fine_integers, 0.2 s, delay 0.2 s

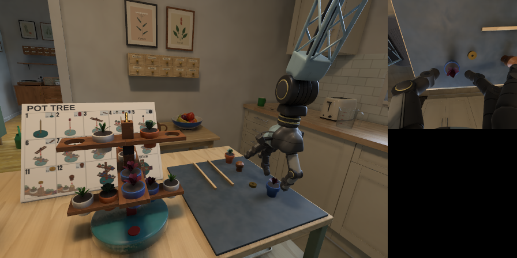R 561 -172 81, 4 -2 -100, 94 -34 4, 59, tips 0 -43 176, 30 125 157, 0 40 178, -30 122 159. Camera 285 389 399, 75 -59 -29, -60 -80 5
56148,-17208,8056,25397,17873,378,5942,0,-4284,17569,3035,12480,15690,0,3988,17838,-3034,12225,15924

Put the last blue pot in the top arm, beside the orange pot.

56240,-17137,5295,25361,17865,467,4421,0,-3524,17572,3034,12505,15705,0,3135,17840,-3034,12522,15640
